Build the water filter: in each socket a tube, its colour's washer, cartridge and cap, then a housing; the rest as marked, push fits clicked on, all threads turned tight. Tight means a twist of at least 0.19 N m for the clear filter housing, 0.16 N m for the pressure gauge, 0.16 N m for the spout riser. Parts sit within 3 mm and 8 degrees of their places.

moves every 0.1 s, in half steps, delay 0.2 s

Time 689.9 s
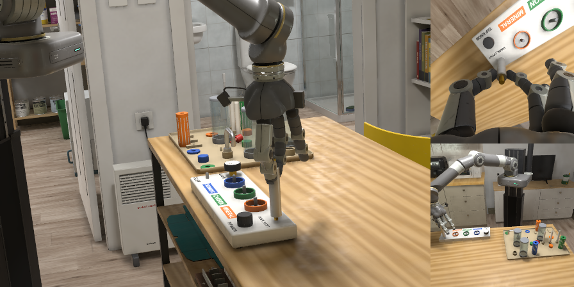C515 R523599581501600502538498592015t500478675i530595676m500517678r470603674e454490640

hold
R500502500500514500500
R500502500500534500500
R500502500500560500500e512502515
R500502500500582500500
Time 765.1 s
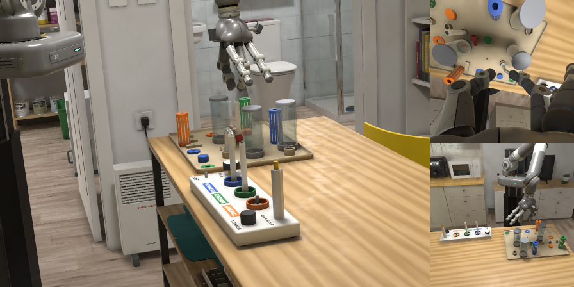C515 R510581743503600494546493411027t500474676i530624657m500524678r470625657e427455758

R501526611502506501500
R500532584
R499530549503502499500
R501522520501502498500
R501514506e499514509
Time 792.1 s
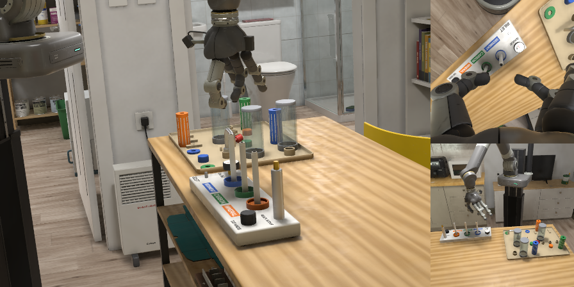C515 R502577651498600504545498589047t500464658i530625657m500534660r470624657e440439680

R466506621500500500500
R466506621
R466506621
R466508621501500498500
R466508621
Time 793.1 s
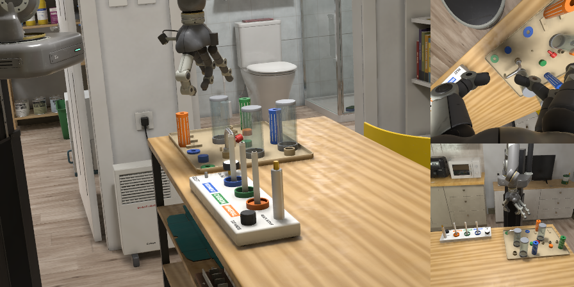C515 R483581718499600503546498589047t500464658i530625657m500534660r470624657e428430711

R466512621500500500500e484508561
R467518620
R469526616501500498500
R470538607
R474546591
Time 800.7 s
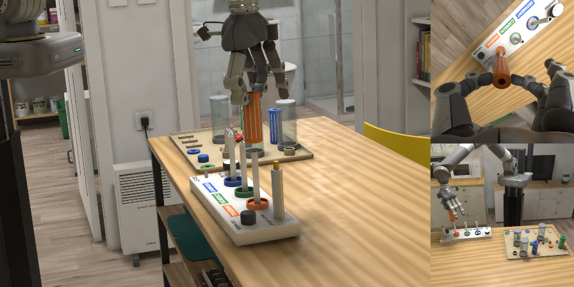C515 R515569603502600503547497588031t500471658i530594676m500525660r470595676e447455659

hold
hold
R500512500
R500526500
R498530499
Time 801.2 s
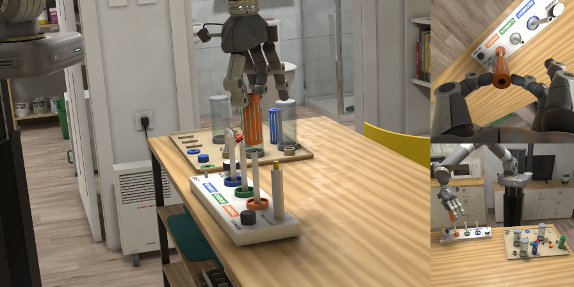C515 R515570603502600502547497588031t500471658i530594676m500525660r470595676e448455659

R500528500
R500536500
R500550500
R501570498
R500584500
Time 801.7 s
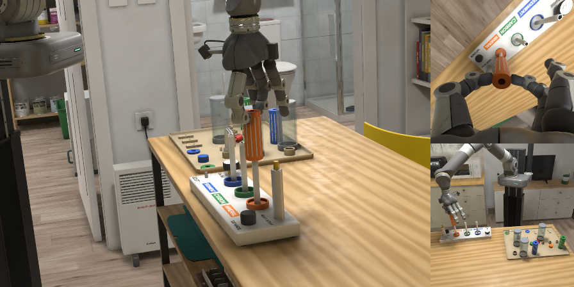C515 R515580603502600502547497588031t500471658i530594676m500525660r470595676e450460657

R498580499e523544491
R500568500
R499550502
R498530499
R498512499
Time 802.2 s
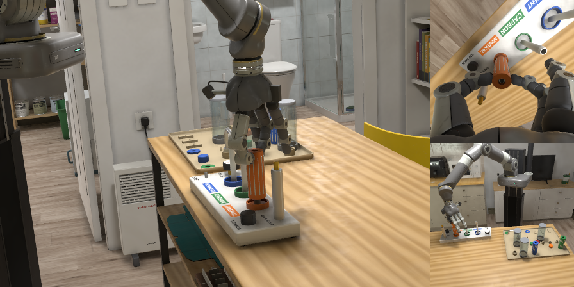C515 R515600603501600503547497588031t500471658i530594676m500525660r470595676e455471654

hold
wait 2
Rt500503499m500495498
R500500500t500500501m500499500
Rt500498500m500501500
Rt500497500m500502500
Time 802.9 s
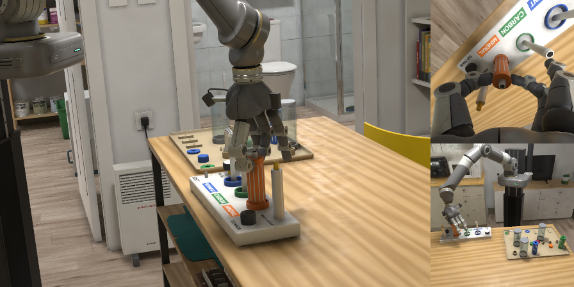C515 R515602603502600502547497588033t500470658i530594676m500526660r470595676e456472654

Rt500496500m500503500
Rt500495500i500509496m500506500r500508496
Rt500497500i500517491r500517491
Ri500520488r500519489
R500496500i500516489r500516489
R499480502i500514490r500512491
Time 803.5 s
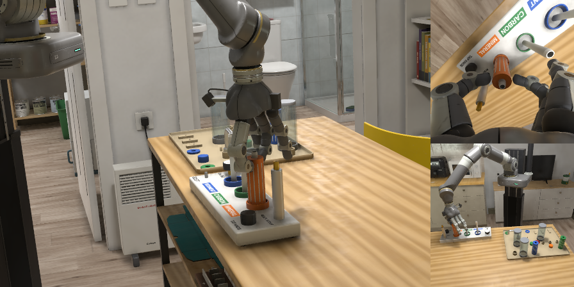C515 R514602603502600502547497588044t500465657i530606671m500532660r470607671e456472654

R498460506t500499500i500510492m500501500r500510492
R492450531500496500500
R482452560500490500500r500503497
R477462590502484501500
R472476608501482503500
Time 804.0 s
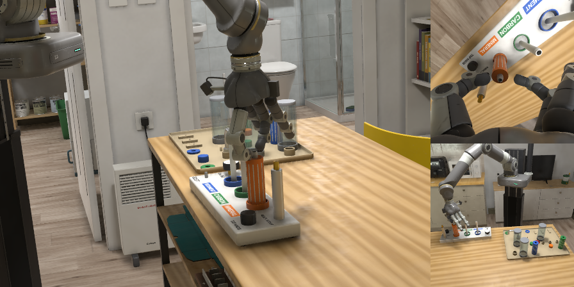C515 R513593607502600502545497589046t500464657i530624658m500533660r470623658e452461659

R469488616499480502500
R468496618500478500500e483452558
R468500618502476501500
R468502618501474503500
R468504618501472503500
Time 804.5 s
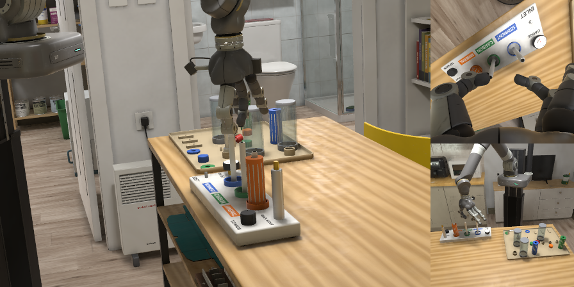C515 R505589638502600502527497596046t500464657i530624657m500534660r470624657e446446674

R468504618502472501500
R470504619502472501500
R469504616502472501500
R468504618502470501500
R468504618500470500500e489486557
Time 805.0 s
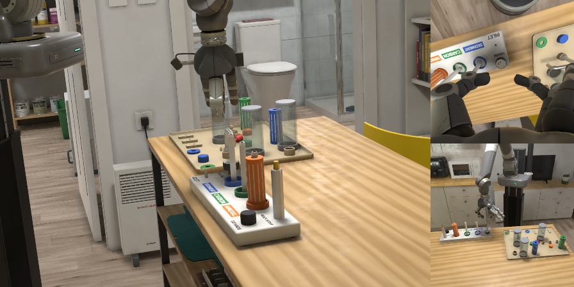C515 R496590670500600503500497600046t500464657i530624657m500534660r470624657e441439687

R468504618500472500500e488490562
R470504619502472501500
R469506616502472501500
R468508615500472500500
R469516616500474500500
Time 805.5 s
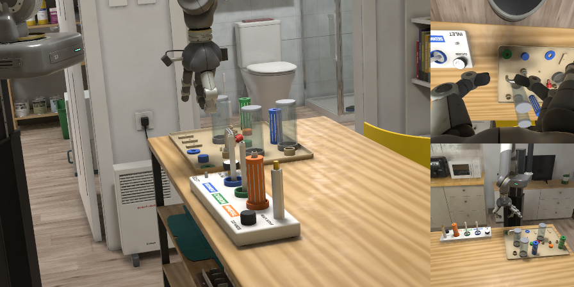C515 R488591703500600503473497596046t500464657i530624657m500534660r470624657e438436702

R469526616502476501500
R470544607502478501500
R474560595500480500500
R479574575500482500500
R488582552502484501500
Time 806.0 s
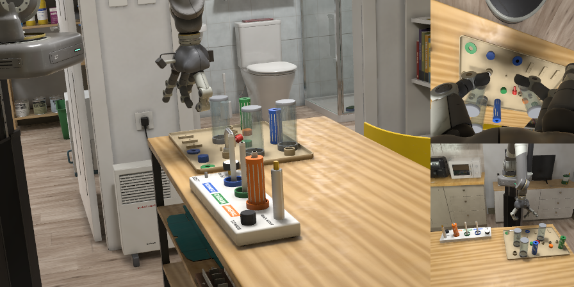C515 R479599734499600502451497587046t500464657i530624657m500534660r470624657e441442720

R492572526503490499500
R497552508501494498500
R499524502
R500506500
hold
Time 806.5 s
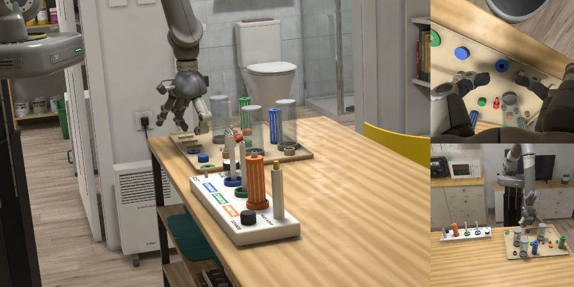C515 R476617744498600502442498581046t500464657i530624657m500534660r470624657e449454728

hold
R500518500
R501536503
R502546501
R500546500
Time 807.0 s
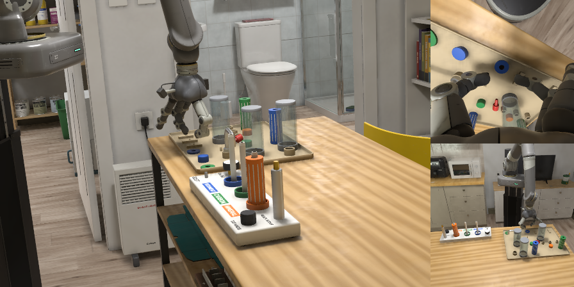C515 R476620744498600502442498581046t500464657i530624657m500534660r470624657e452458729

R500536500
R500522500
R500510500
hold
hold
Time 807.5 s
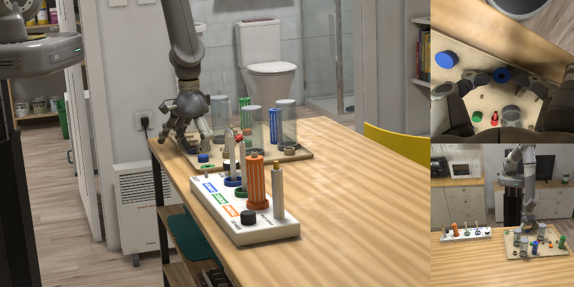C515 R477630745498600502442498581046t500464657i530624657m500534660r470624657e456465730

R500500500t500503500m500496500
Rm500495500
Rt500504500m500495500
Rt500506500m500495500
Rm500495500
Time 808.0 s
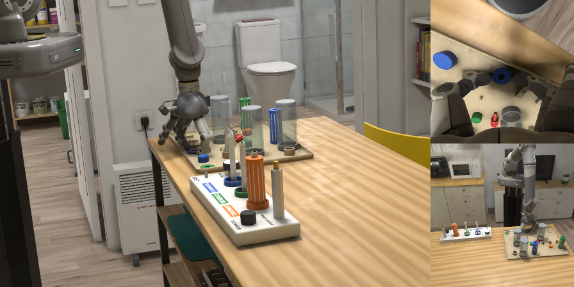C515 R476630745498600502442498581039t500467657i530624657m500529660r470624657e456465730

Rm500495500
Rt500503500m500495500
Rt500500501m500499500
Rt500500499i500499501m500498499r500499501
Rt500501499i500493506m500496498r500493506
hold
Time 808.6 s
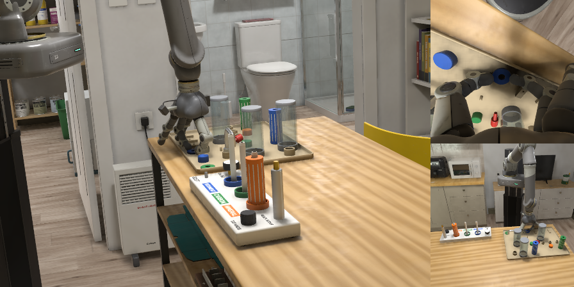C515 R476630745499600502442498581030t500471658i530624657m500524660r470624657e456465731

Rt500503499i500492506m500495499r500492506
Ri500492506r500492506
Ri500492506r500492506
Ri500492505r500492506
R501500498i500492505r500492505
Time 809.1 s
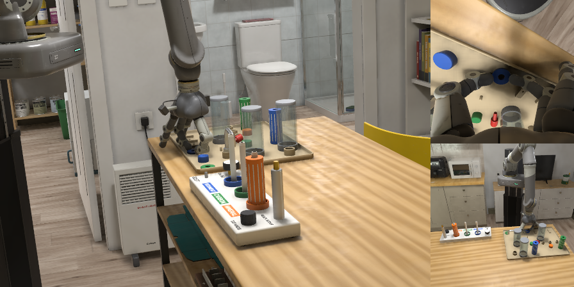C515 R476630745498600502442497581029t500471658i530614666m500523660r470617663e456465730

R501490498i500494504r500492505
R502476497t500504499i500493504m500495498r500492505e486480503
R507458486500508500500i500496502r500492505e481462490
R510446466500514500500m500496499r500492505
R516444436500522500500r500495503
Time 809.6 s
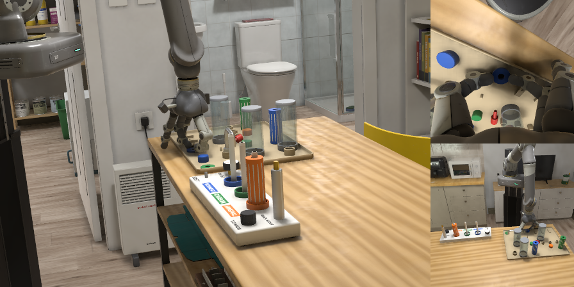C515 R477626744498600502442497581028t500472658i530603673m500522660r470608669e453460729

R524446413500530500500
R527450401500536500500t500504499m500494498
R528454396499540502500i500499500r500498501
R529458394499544502500
R528462392500548500500
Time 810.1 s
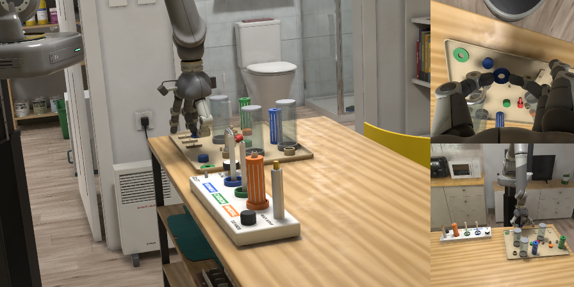C515 R482611723500600503466497594027t500472658i530602673m500523661r470602673e450448711

R528462392500550500500
R528462392500550500500e486482460
R530464393500550500500e489486466
R529464394499550502500e490490465
R528464392499550502500e490494467
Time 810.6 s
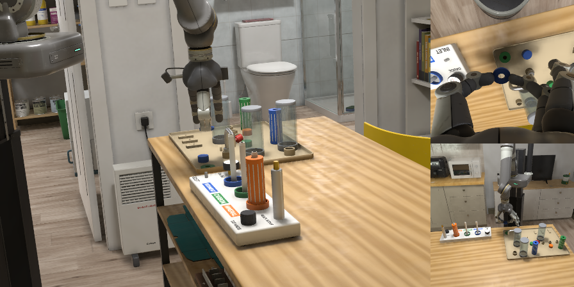C515 R490600693501600503512497599027t500472658i530601673m500523661r470601673e446442696

R530462393500548500500
R530462393500544500500
R529464394497540501500
R525466399497532501500
R523466410500526500500
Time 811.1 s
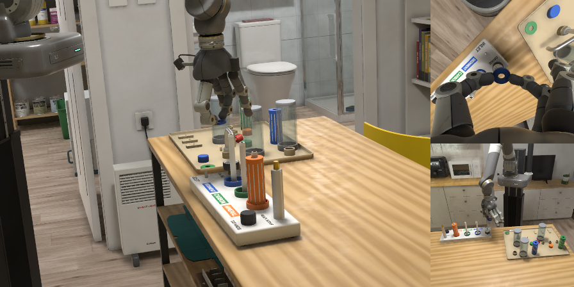C515 R498590663501600503555497584027t500472658i530601673m500523661r470601673e444442687

R519466431500518500500
R512470453498510499500
R507486478498506499500
R502502494
R500510500
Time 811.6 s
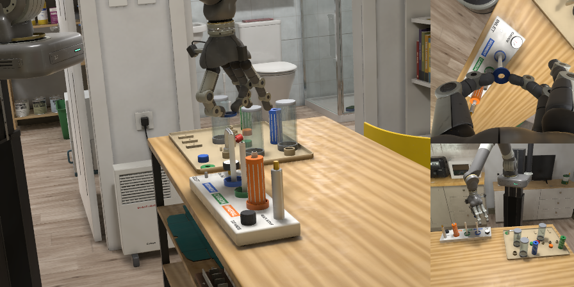C515 R503581644502600502570497572027t500472658i530601673m500523661r470601673e444442681

R500512500
hold
hold
hold
R499518502
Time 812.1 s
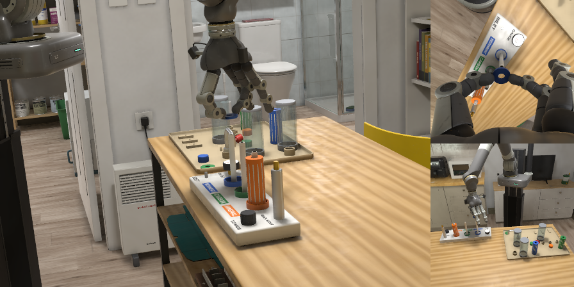C515 R504583644502600502570497571027t500472658i530601673m500523661r470601673e445443681

R501536503e520520499
R502540501e523522498
R500534500
R498528499
R500528500
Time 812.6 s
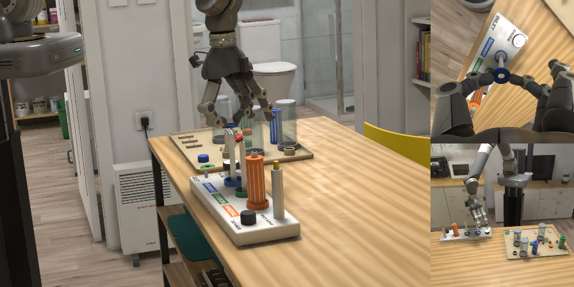C515 R504590644502600502570497571027t500472658i530601673m500523661r470601673e449447680

R502536501
R500548500
R498566499
R500578500
R500578500
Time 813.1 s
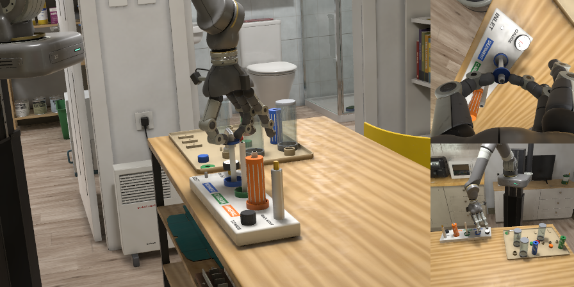C515 R504601644502600502570497571027t500472658i530601673m500523661r470601673e454455677

R500566500
R499546502
R498528499
R500512500
R500502500
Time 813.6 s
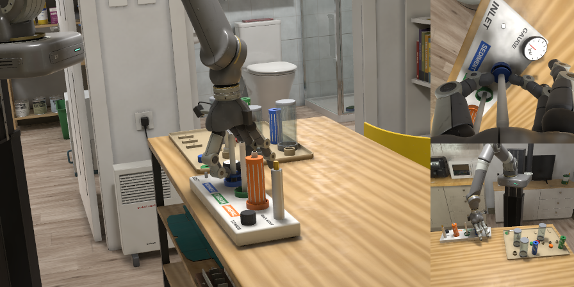C515 R504619644502600502570498571027t500472658i530601673m500523661r470601673e460466672

hold
hold
Rt500503499m500495498
R502498501t500501499m500498499
Rt500499500m500501500
R500498500t500498500m500502500
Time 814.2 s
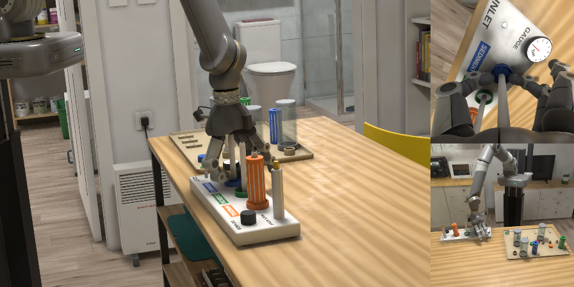C515 R503620644502600502570497571027t500472658i530601673m500523661r470601673e460466672

Rt500496500m500504500
Rt500492500i500510494m500510500r500510494
Rt500494500i500517490r500516490
Ri500518488r500516489
Rt500499500i500512491r500513490
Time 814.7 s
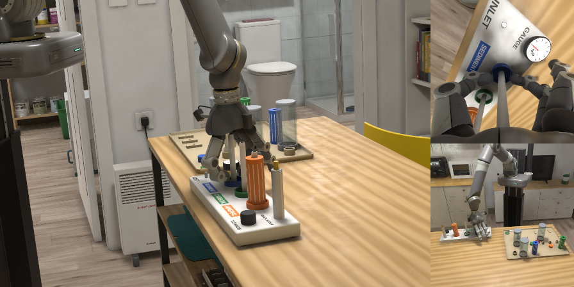C515 R504619644502600502570497571039t500467658i530606670m500529661r470606671e460466672

R500496500i500508494m500500499r500509493
R499482502500502500500i500505496r500506495e497488512
R496472514500510500500
R488474540500534500500i500501499r500502499
R481482562503558499500i500501499
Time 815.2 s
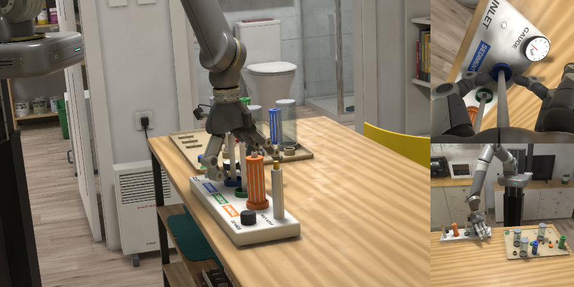C515 R504617644502600502571497570044t500465658i530623658m500532660r470623658e459463675

R478486569501574498500
R478486569500584500500
R481486566500588500500e496484590
R483486563501588498500m500501500e492488593
R482488560501586498500e490492592
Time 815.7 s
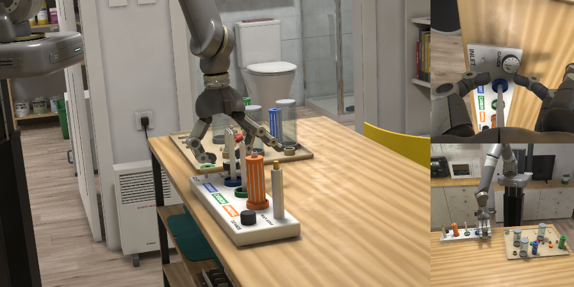C515 R498612661504600500599496513044t500465658i530624657m500532660r470625657e458456694

R482488557498586499500
R484490557498586499500
R484492557498588499500
R484492557498588499500
R483494558498586499500
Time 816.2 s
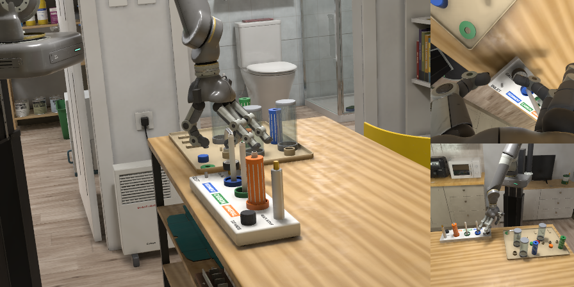C515 R494609677505600496575494434045t500465658i530624657m500533660r470625657e453456721

R483500563500586500500
R482508564499588502500e468544608
R482520564497588501500
R484532561497578501500
R489536538497560501500
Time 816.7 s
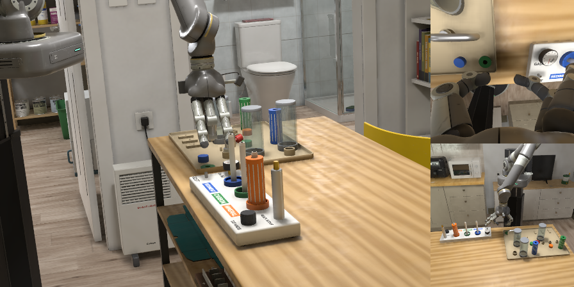C515 R489609694500600492500492400045t500465658i530625657m500533660r470625657e445466749

R496532517500538500500
R499522504500518500500
R499514502
hold
hold
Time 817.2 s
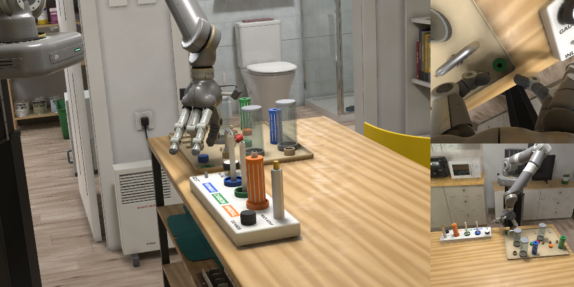C515 R487617702496600491460490409045t500465658i530624657m500533660r470625657e444475757

R501518498501494498500
R502536501501488498500
R502546501
R502546501
R501536498500500500500
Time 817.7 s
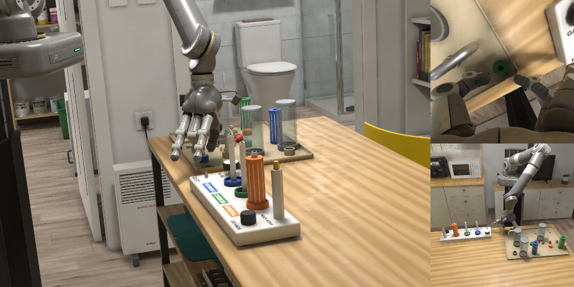C515 R487622702497600492465491407045t500465658i530625657m500533660r470625657e447479756

R500522500
R498510499
R499508502m500501502
Rt500507500m500497502
hold
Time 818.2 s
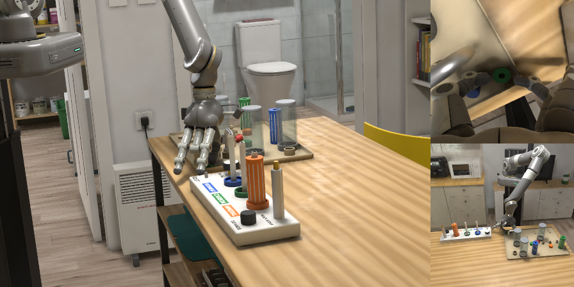C515 R487629702497600491465491407044t500465658i530625657m500532658r470625657e449483756

hold
Rt500504500m500497502
Rm500497502
Rt500502500m500497502
Rt500503500m500496501
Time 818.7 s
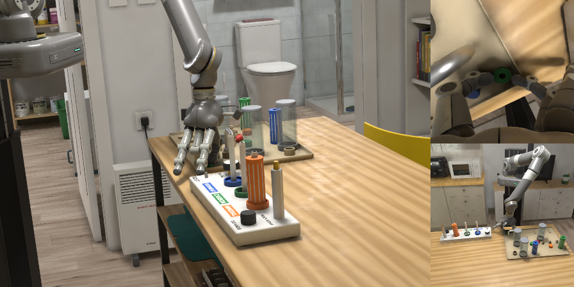C515 R487629702497600491465490407032t500472658i530625657m500527659r470625657e449483756

Rt500499499m500500501
Rt500501499i500496503m500497499r500497503
Rt500501498i500493506m500496498r500493506
Rt500503499i500492506m500495499r500493506
Ri500492506r500492506
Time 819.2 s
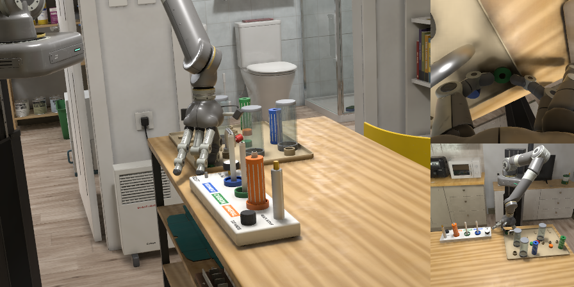C515 R487629702497600491465491407030t500472658i530622659m500525659r470623658e449483756

Ri500492506m500496499r500492506
Ri500492505r500492506
Ri500492505r500492505
R503494499i500492505
R503482499e493488503
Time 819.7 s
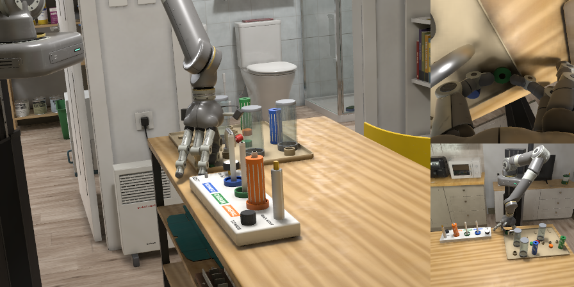C515 R487629702497600491465491407030t500472658i530610668m500525659r470611668e449483756

R501458496i500494503r500495503e486474503
R500430488500502500500t500502499i500497502m500497500r500495503
R508414469500506500500t500502501i500522485m500499502r500519486
R517408442502510501500t500503501m500497502
R523414414501514503500t500504500m500497501
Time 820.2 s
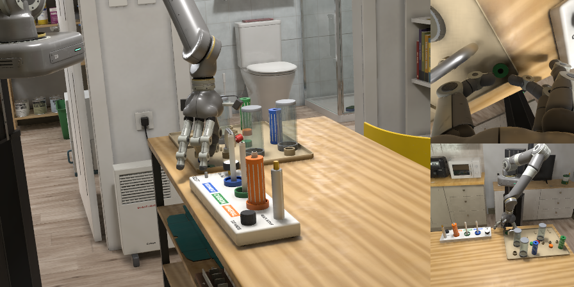C515 R488618700498600492464491407022t500475657i530603672m500521658r470604672e445473755

R524432408499514502500t500504500m500495500
R515466445500508500500t500504500m500495500
R504492483t500504500m500495500
Rt500504500m500495500
R500500500500500500500t500504500m500495500
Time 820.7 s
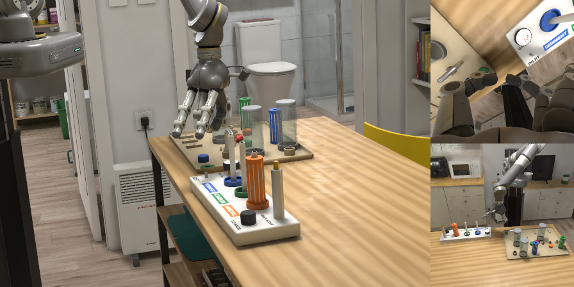C515 R492601683496600493455492411012t500480658i530624657m500515660r470624657e448466745

Rt500504500m500495500
Rt500504500m500495500
R497504508t500492500m500512500
R495514518499498497500t500483499m500522500
R490528534500496493500t500479501m500524500
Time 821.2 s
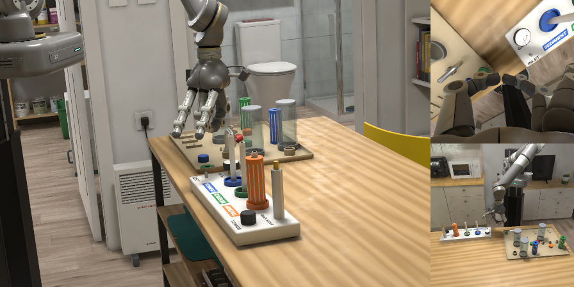C515 R492601683496600493455492411000t500485658i530624657m500508660r470624657e448466746

R484542549500494488500m500515500
R482548560500492486500
R481550562498492484500
R483540551499494487500t500499500
R488524537498496492500t500500499
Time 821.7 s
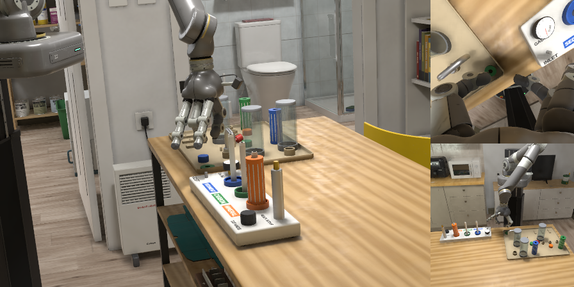C515 R489611695506600493459496409046t500464659i530625657m500533660r470625657e445467751

R492514523501498496500
R496512509e498510511
R502508501e501510506
hold
R500500500
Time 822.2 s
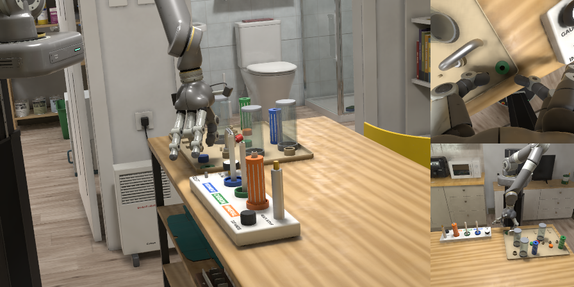C515 R487617703511599492462497408047t500464658i530625657m500534660r470625657e443469754

hold
hold
R502520501
R502538501500502500500
R503544499
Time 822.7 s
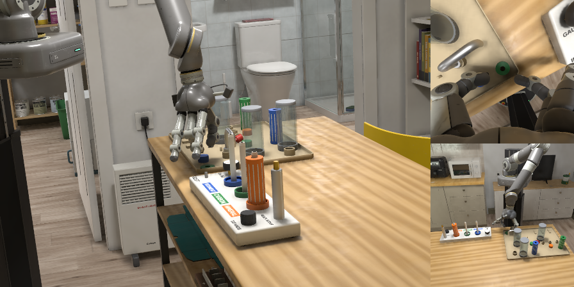C515 R487618703512599492462497408047t500464658i530625657m500534660r470625657e444470754

R503538499
R500528500
R499518502
R502512504
R503508507
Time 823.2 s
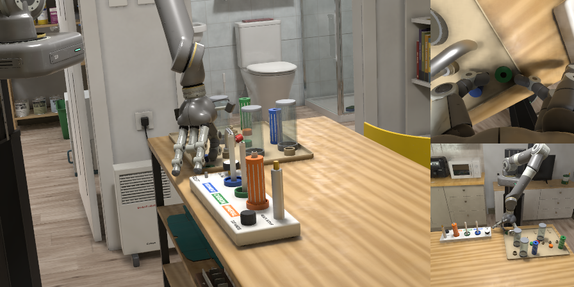C515 R487628703511599492461497408047t500464658i530625657m500534660r470625657e448478755

R504508508
R504508508m500502501
hold
R502504501
Rm500501502
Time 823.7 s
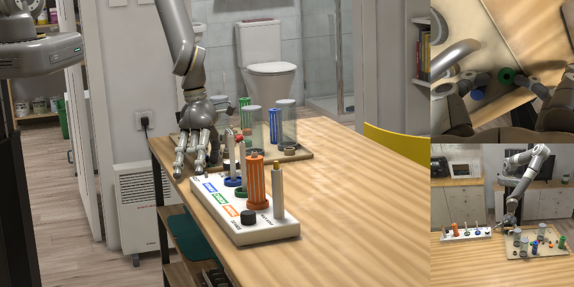C515 R488630705511599492461497408047t500464658i530625657m500534659r470625657e448479756

Rt500503500m500497501
Rt500504500m500496501
Rm500496500
Rt500506500m500502500
hold
